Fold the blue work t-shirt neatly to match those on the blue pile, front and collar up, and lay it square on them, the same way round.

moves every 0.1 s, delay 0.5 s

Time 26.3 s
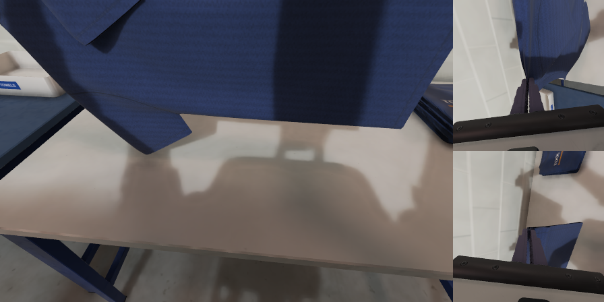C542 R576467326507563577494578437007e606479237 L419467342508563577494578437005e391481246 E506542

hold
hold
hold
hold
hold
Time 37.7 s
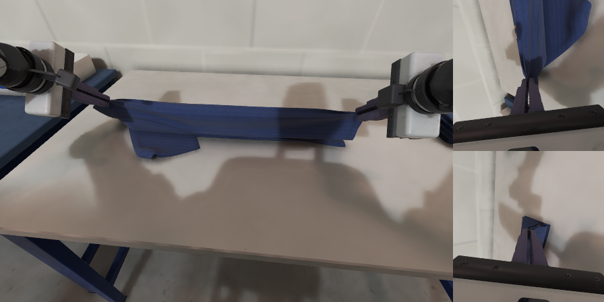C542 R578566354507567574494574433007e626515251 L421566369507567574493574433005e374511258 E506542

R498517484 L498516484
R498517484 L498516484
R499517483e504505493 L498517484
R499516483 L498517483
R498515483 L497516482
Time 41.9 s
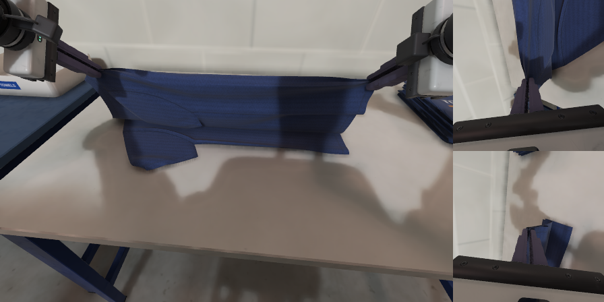C542 R579547358508565575494576435007e623509251 L422547374508565576493576436005e377504259 E506542

R503487525e487494513 L502486525502500500500
R503491527502501500500 L502491527502500500500
R503495528 L502495528503500500500
R503499527502500500500 L503498527
R503498525503500500500 L503498525502500500500
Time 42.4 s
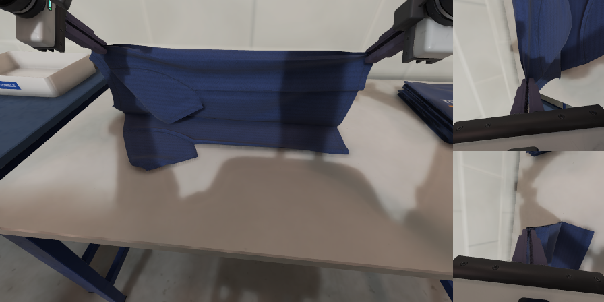C542 R580537371507563577494578437007e618506258 L423537387507563577494578437005e385499267 E506542

R503498521 L502498522502500500500
R502498518 L501498518502500500500
R502498513501500499500 L501498514
R502498509 L500499510
R501499505501500500500 L500499504501499500500
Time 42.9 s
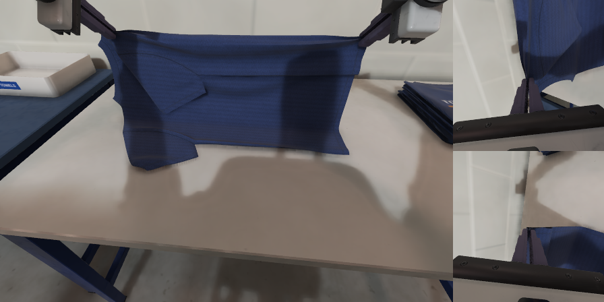C542 R581533386508561579494579439007e610506267 L425533402508561579494579439005e395499278 E506542

L500500501
L500499500501500500500
hold
hold
hold
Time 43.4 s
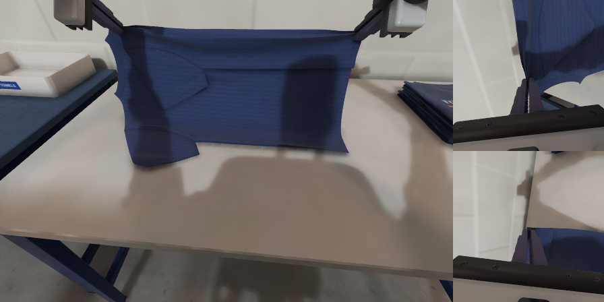C542 R582533395508559580494580441007e604507273 L426533411508560580494580441005e401501285 E506542

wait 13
R500500500
hold
R500500497 L499500498
R499500494 L499500494
R499499489 L498499489500500500500
R499499484499500500500 L498498484499500500500
R499499480 L498499480
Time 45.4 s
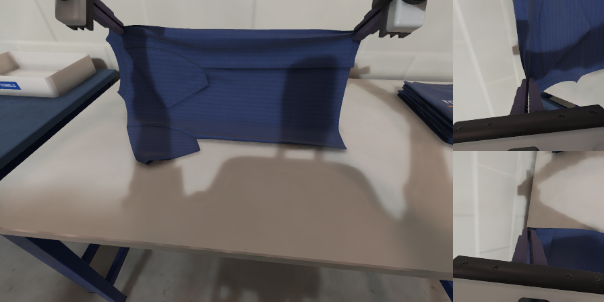C542 R582533396508559580494581441007e604507273 L426533411508559580494581441005e401501285 E506542

R498499476499500500500 L497499477499500500500
R497499475 L497499475
R497499475498500500500e510494484 L497499474499500500500
R498501475 L497501475498500500500
R498503475498500500500 L497504476
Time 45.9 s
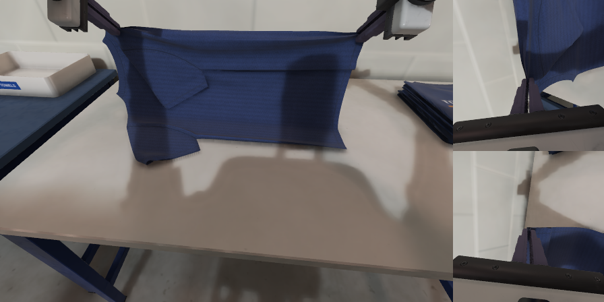C542 R582532390508560580494580441007e607507270 L425532405508559580494580441005e398500281 E506542

R498508477 L498508477498500501500
R497511478498500500500 L498511478
R498514479 L497514479
R498516481 L498516480499500500500
R499518482 L498517482
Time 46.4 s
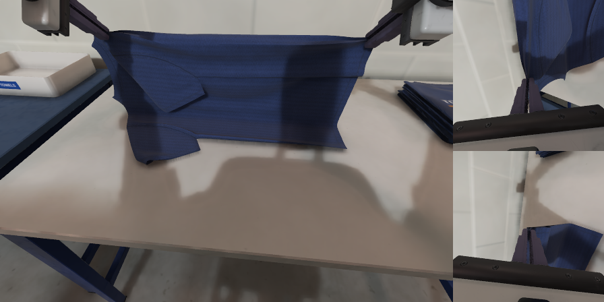C542 R581532376508561579494579439007e614504261 L424533392508561579494579439005e389498271 E506542

R499519482 L498518483
R498519482499500500500 L498518483e487514490
R498518483 L498518482
R498518483499500500500e507504491 L498518483499500500500
R498519482e506504491 L498518483
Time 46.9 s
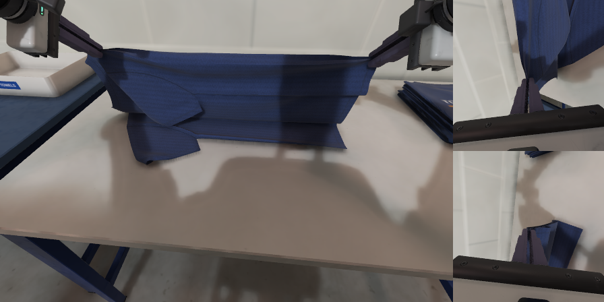C542 R579540364508562578494578438007e620507254 L423540380508563577494578438005e382500262 E506542

R498518483 L497519482
R499518483 L497519482
R499517484499500500500 L498516484
R499516485 L499515486499500500500
R499512489 L499512489
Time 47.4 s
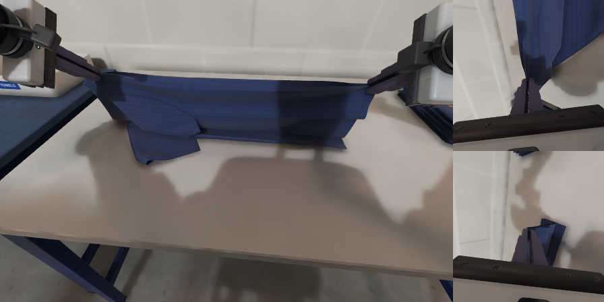C542 R578550354508563577494578437007e625511249 L422550370508563577494577437005e375507256 E506542

R499508492499501500500 L499508492
R500505495 L499505496
hold
hold
L500500500
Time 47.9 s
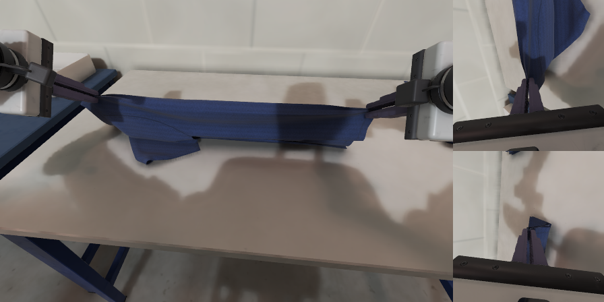C542 R577559346507564577494577437007e629515245 L421559361508564576494577436005e369515251 E506542

hold
hold
hold
hold
hold
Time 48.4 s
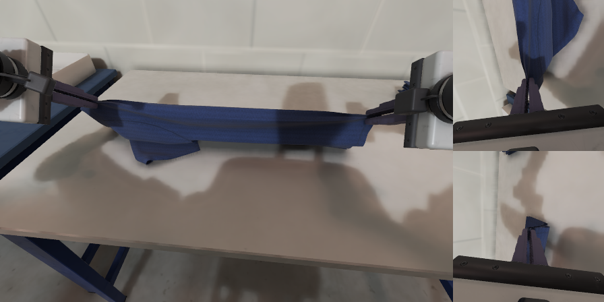C542 R577561344508564576494577436007e629516244 L420561360508564576494577436005e368518249 E506542

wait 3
R500503498 L500503497
R499507495 L499507494
R499513490 L499512491
R499517488 L498516489
R499518487 L498518487
R499518486 L499518487
R499518486 L499518487
R499518486499500500500e504505494 L498517486499500500500
R499517486497500500500e502502496 L498517485497500501500
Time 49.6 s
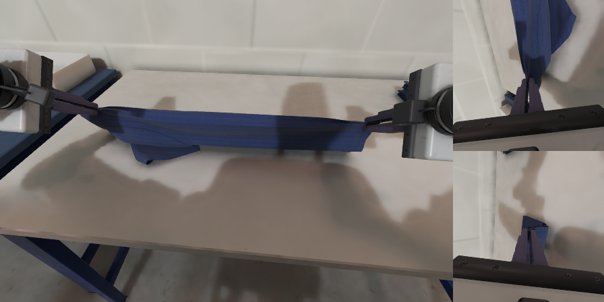C542 R577565341508564576494577436007e630518243 L420565356508564576494577436005e367521248 E506542

R499516485496500501500 L498517485496500501500
R499517485495500501500 L498517485495499501500
R498517485495500500500 L498516485495499500500
R498516484494500500500 L498516484495500500500
R498514483493500501500 L498515483494500501500
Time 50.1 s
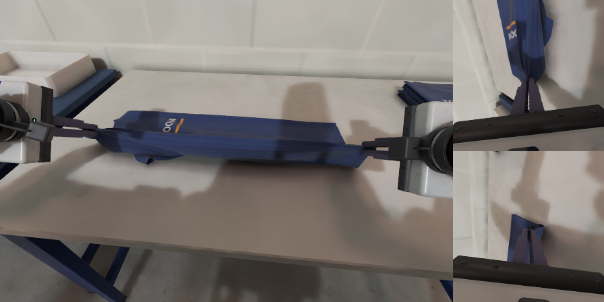C542 R576575333508565576494576435007e632522240 L419575349508565576493576435005e364535243 E506542

R498512481492500501500 L498512482492500501500
R499509481491500501500 L498509481490500501500
R498506485492500501500 L498506484491500501500
R499504490494500500500 L499504490494500501500
R500502495 L499502495
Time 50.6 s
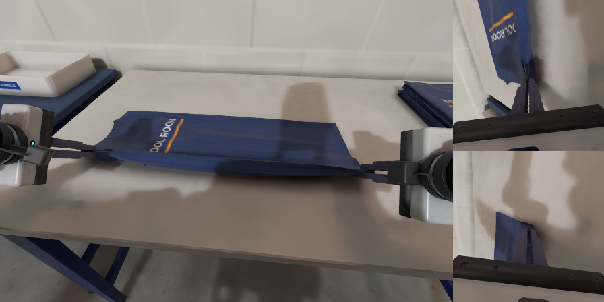C542 R575584325507572569493569428007e634525238 L419584340507572569493570429005e363545239 E506542

R500501498499500500500
hold
R500500500
hold
L500500500499500500500
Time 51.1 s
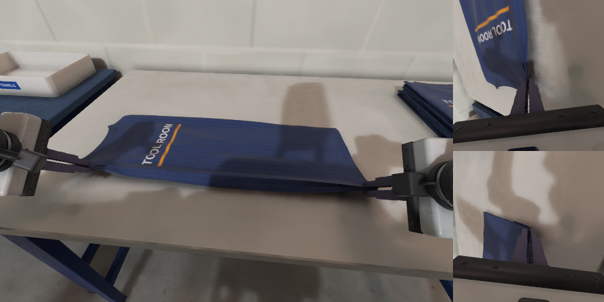C542 R575588317506581559492559420007e634525237 L418588332506581559492559420005e363546238 E506542

hold
R500500500500500500523 L500500500500500500526
hold
R499500500500500500525 L501500499500500500528
R499498497499500500500 L501499497499500500500
R499496494498500500519 L500496494498500500500
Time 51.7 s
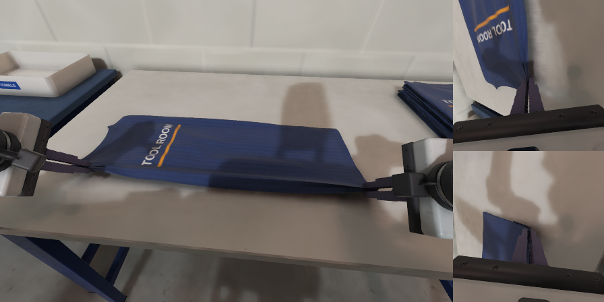C542 R575588316506581559492559419007e634525237 L418588332506581558492559419005e363546238 E506542

R499491491497500500500e500493496 L499491491497500501500
R499486489495500501508 L499486488495500501510
R498481488493500501500 L499481488493500501500
R499477490491500501510 L499476490491500501510
R499472494491500501500 L499473494491500501500
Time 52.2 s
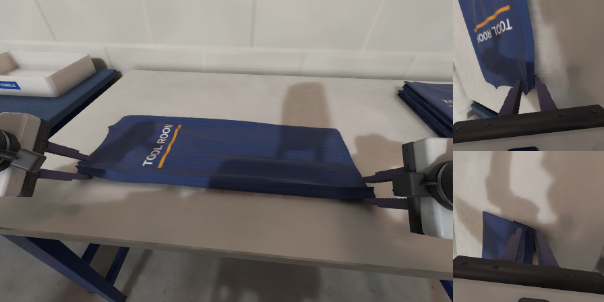C542 R574588316506581558492558419034e634524237 L418588331506581558492558419033e363546238 E506542

R500469499491500501500 L499470499491500501500
R500477501493500500500 L500476501493500501500
R500491500497500500500 L501490500497500500500
R500498500 L500499500
hold
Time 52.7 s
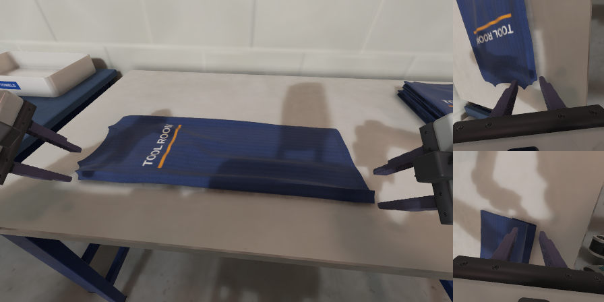C542 R574578310505588547491547412052e633520236 L417578326505588548491548413053e363539241 E506542

hold
hold
hold
R499501500
hold
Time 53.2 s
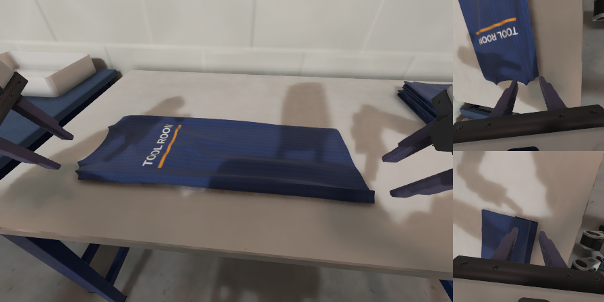C542 R574570310504591540491541409052e631515238 L417570325504591540491541409053e365524244 E506542

R500501500
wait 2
B501500500
B510500500
B526500500
B540500499
B548500499
B548500500
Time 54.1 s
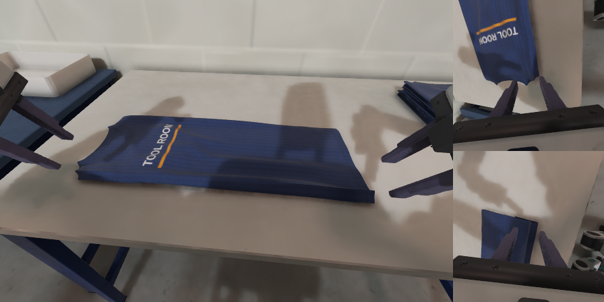C542 R574570310504591540491541409052e631515238 L417570326504591541491541409053e365525244 E506542

B541500500
B528500500
B511500500
hold
hold
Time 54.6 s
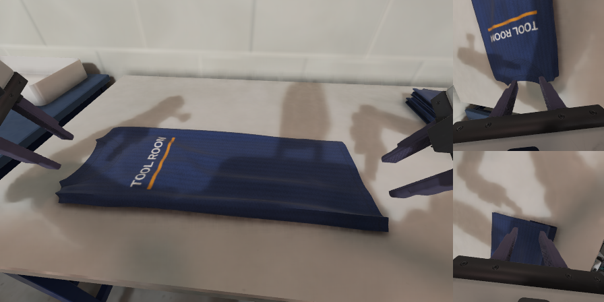C542 R574570310504591541491541409052e631515235 L417570326504591541491541409053e365525241 E506542

B501500500
L500501501500499499500
L499501500499497498500
L498501498499496497500
L498502498499494495500
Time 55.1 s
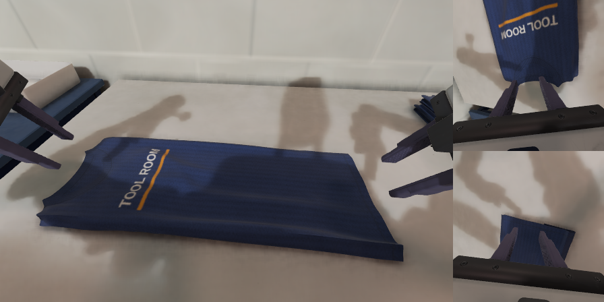C542 R574570310504591540491541409052e631515239 L417570326504591540491541409053e365524244 E506542

L499504498499492493500e498508495
L499505497498491492500
L500504497498490491500
L502506498497488489500
L504507498496487488500
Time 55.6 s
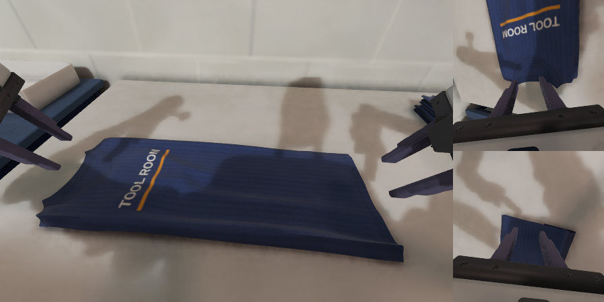C542 R574570310504591540491541409052e631515238 L417570325506592540497540408053e365526244 E506542

L507507497495487487500
Re500500500 L511507497494487486500e500518500
L515507498494487485500
L522507499492486482500e502525507
L525507499491487483500e504523511
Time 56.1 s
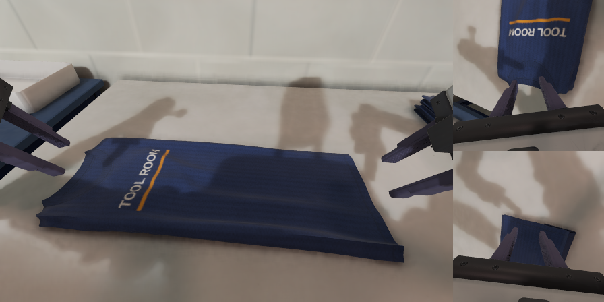C542 R574570310504591540491541409052e631515238 L417573324515591538522534409053e364533241 E506542

L528505500491489484500e505523513
L533503499490490484500e508522518
L537500499488491484500e509520521
L541498499488493486500e510517523
L544496497487494487500e513514527
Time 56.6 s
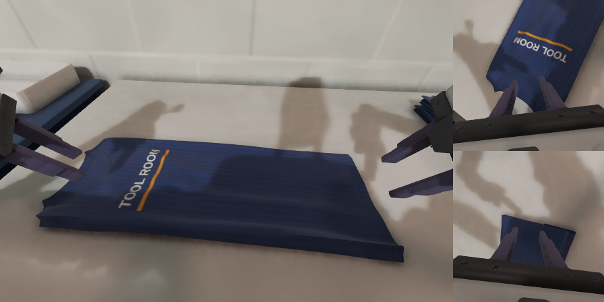C542 R574570310504591540491541409052e631515238 L426577323533589532552512415053e364544243 E506542

L545494495487495489500e515511529
L546492493486497492500e517505533
L546491490486498494500e519501534
L545490488487498496500e520496533
L543490486487498499500e521491533
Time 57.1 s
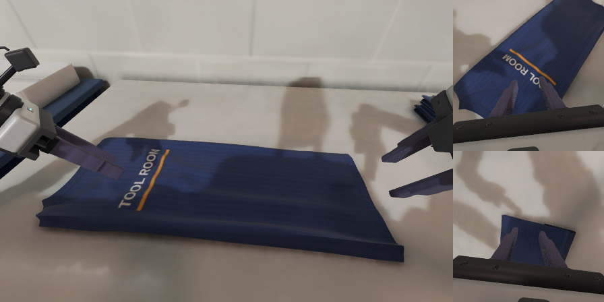C542 R574570310504591540491541409052e631515238 L446578322553582521564477427053e368555253 E506542

L540490485488498502500e523486533
L536492483489499505500e523481531
L531494482490498507500e523476528
L527495483491497509500e521473524
L523497484492496510500e523472522
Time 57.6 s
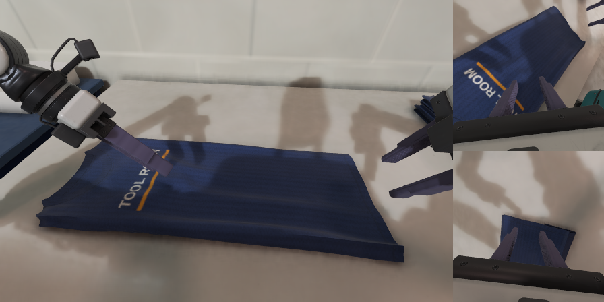C542 R574570310504591540491541409052e631515238 L471573317561579503564452440053e378558272 E506542

L518499486494495512500e522470519
L513500487496494513500e523468515
L509501490498493513500e521467511
L505502492499492514500e520467508
L502502494500492513500e520467505
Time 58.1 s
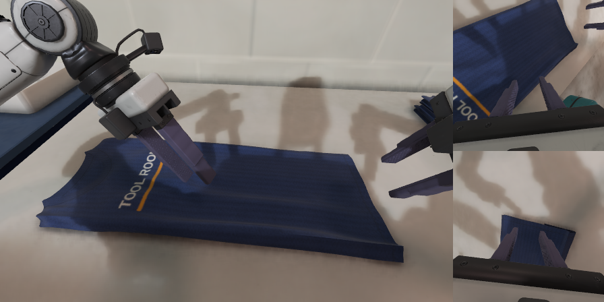C542 R574570310504591540491541409052e631515238 L490570308550586489573451453053e391546289 E506542

L499502496501492512500e517470502
L497502499502491512500e515472500
L496501500503491511500e515474499
L496501501503492509500e513478498
L495500502503493508500e511480497
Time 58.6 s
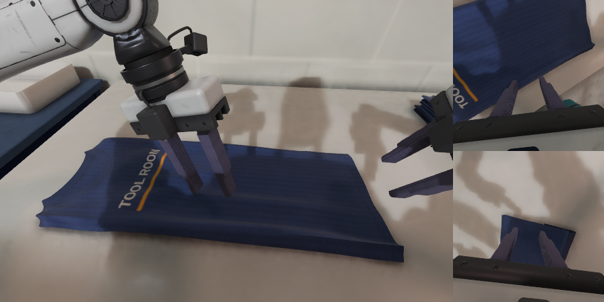C542 R574570310504591540491541409052e631515238 L495570302528595489590470467053e404528297 E506542

L495500502503494507500e509483496
L496500502502495506500e507487497
L496500502502495504500e505490497
L497500501501497503500e503493498
L499499500501499501500
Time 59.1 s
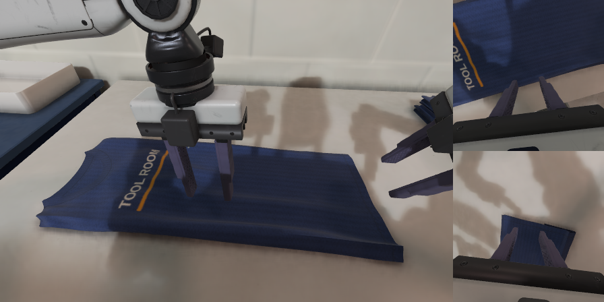C542 R574570310504591540491541409052e631515238 L493571301509600496598491482053e412513297 E506542

hold
L500500500500500500500
hold
hold
R497500503498493499500
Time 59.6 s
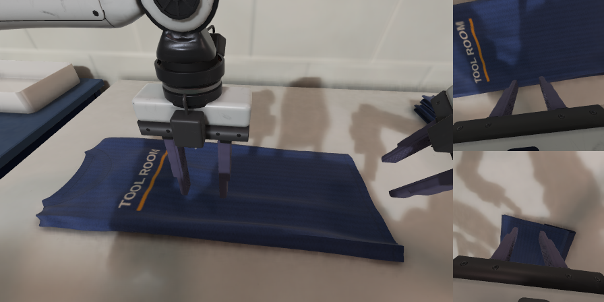C542 R574570310504591540491541409052e631515238 L491571302500600500599500490053e416506295 E506542

R494500507496486497503 L500501500
R491499511496483497500 L500502501
R489499514496483497504 L500502501500500500504
R486498518497484497500 L500502500
R482499521497484497500 L500502500500500500506
R480499522496483497500 L500503500
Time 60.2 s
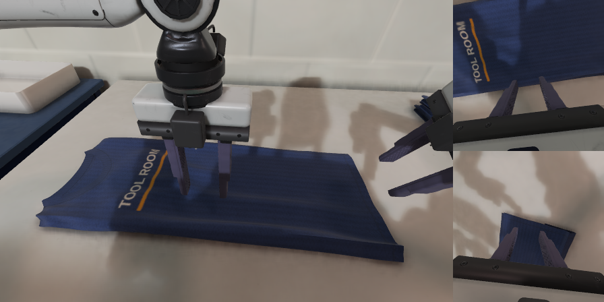C542 R573570311502592539499539408052e631515239 L491571302500600500600500490053e416506295 E506542

R478499522496483497505e480489527 L500503500500500500503
R476500521497484497500 L500503500
R475500520497484497500 L500503500
R475501519497483497500 L500503500
R474501518497483498505 L500503500500500500505
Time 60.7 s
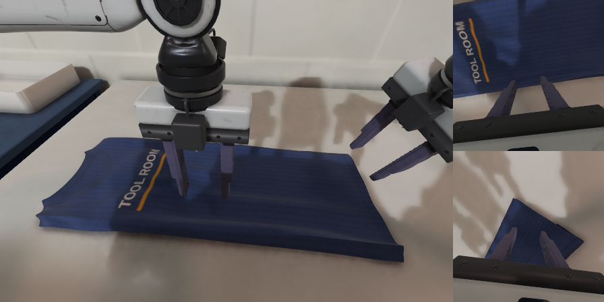C542 R565570320497595531531531410056e625511249 L491572302500600500600500490059e417506295 E506542

R472502516497484498500 L500503500
R471503515496484497500 L500503500
R470503514496484497500 L500503500
R469503513497483497505e468499521 L500503500500500500505
R469504512497483497500 L500503500
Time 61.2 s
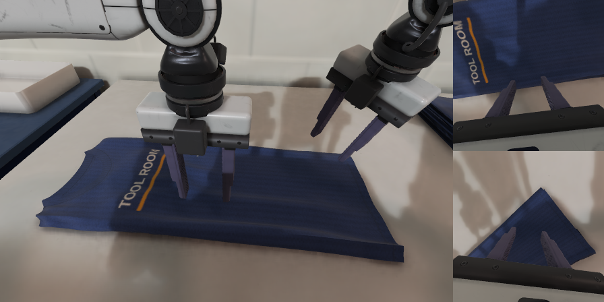C542 R551570331494597522560521423066e613507265 L491574302500600500600500490067e417507296 E506542

R467505511497484497500 L500503500
R466506510497484497500 L500503500
R465506508497484497505 L500503500500500499504
R464506507497484497500 L500503500
R463507506497483497500 L500502500
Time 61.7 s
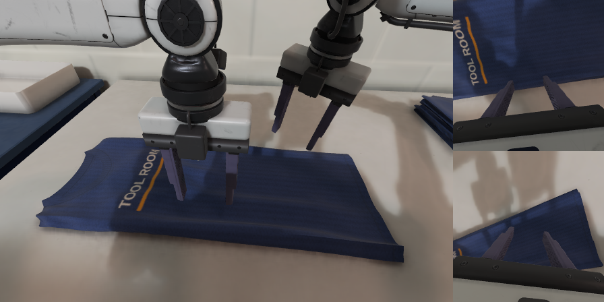C542 R534571339494599513582512445071e596508279 L491576302499600500600501490072e417508296 E506542

R464508505497483497500 L500502500
R466507504497485498503 L500503500500500500504
R470506502498491499500
R475505502 L500502500
R481504502
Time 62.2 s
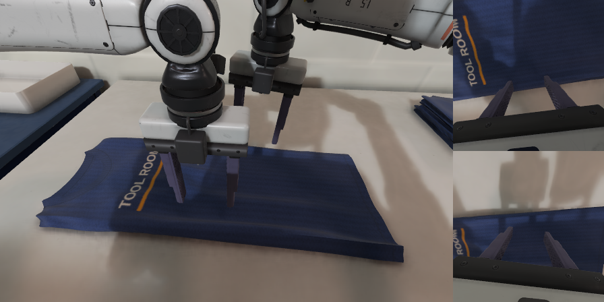C542 R515575344497600504596503473076e573511289 L491577302500600500600500490076e416509296 E506542

R487503501
R494502501 L500500500
R498500501
hold
R500500500
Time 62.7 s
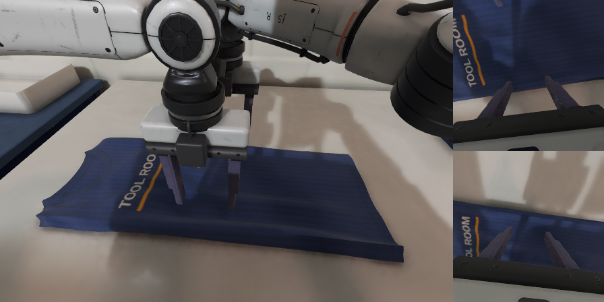C542 R498578345500600499600500491079e550517291 L491579302500600500600500490080e416509297 E506542

L500501500
R500503500 L500503500
R500507500 L500506500
R501510500 L500510501
R501512500 L500512501
R500513499 L500513501
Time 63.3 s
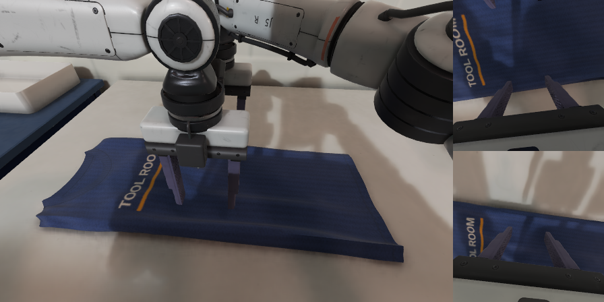C542 R495579345500600500600500490079e546518291 L491579302500600500600500490080e416509297 E506542

R499513499 L500513501
R500513499 L500513501
R500513500 L500513500
R500510500 L500510500
R500507499 L500508501
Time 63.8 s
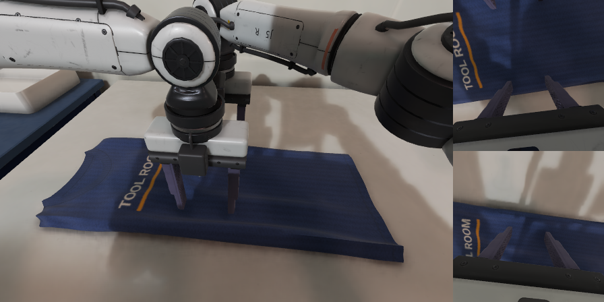C542 R496584345500600500600500490079e548520291 L491583303500600500600500490080e416511297 E506542

R500504500
hold
hold
hold
hold
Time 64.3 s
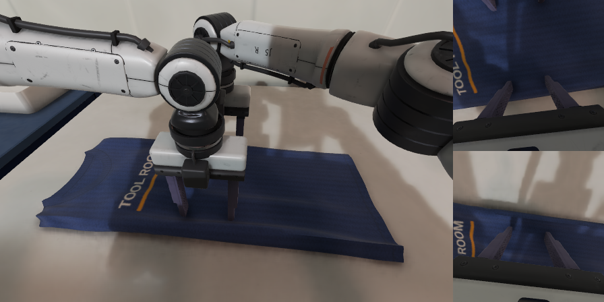C542 R495590345500600500600500490079e549523292 L491590303500600500600500490080e416515299 E506542

hold
hold
R500499501
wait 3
R500503499 L500503500
R500506499 L500506500
hold
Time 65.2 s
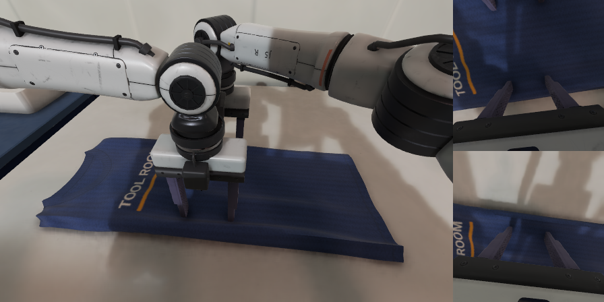C542 R495591345500600500600500490079e549523292 L491591303500600500600500490080e416515299 E506542

R500501501
hold
hold
hold
hold
R500501500 L500502500
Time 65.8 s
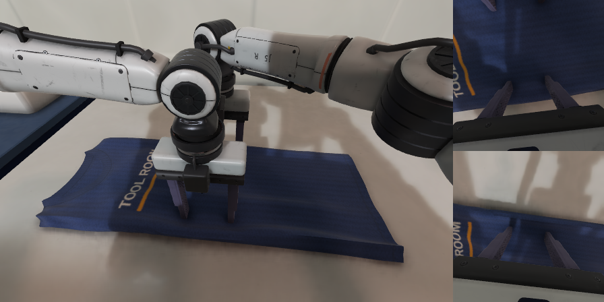C542 R495592345500600500600500490079e549524292 L491592303500600500600500490080e416516299 E506542

R500502500
hold
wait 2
R500502500 L500502500
R500503500 L500503500
hold
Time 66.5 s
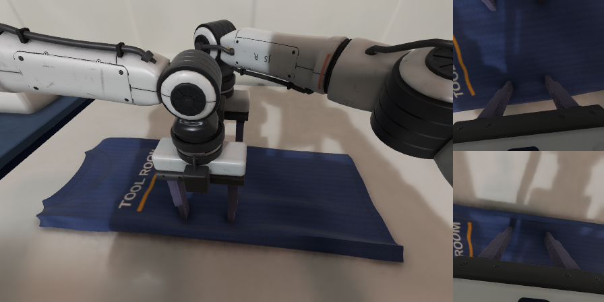C542 R495592345500600500600500490079e549524293 L491592303500600500600500490080e416516299 E506542

L500503500
Le501497499
hold
hold
R500503500
R500504500
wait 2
R500504500500500500494 L500503500499500500494
